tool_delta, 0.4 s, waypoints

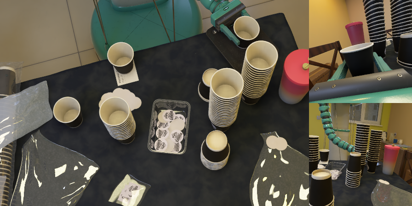R 177 1514 766, 57 -9 -82, -82 -1 -57, 69. Camera 1596, -7 94 33, 100 8 0

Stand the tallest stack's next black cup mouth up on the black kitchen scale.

R491500500500500500499
